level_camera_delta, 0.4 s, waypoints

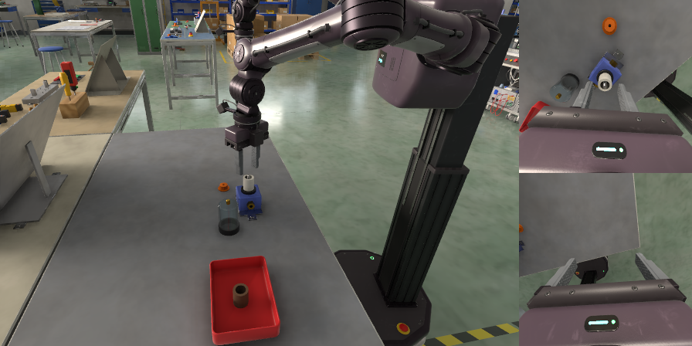R -51 276 1190, 0 100 0, -2 0 100, 110. L -25 415 738, 0 100 0, 72 0 70, 46. Camera 1400, 1 51 86, 100 -2 0

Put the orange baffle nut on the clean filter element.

R499500500500500500500 L454494547500500500500
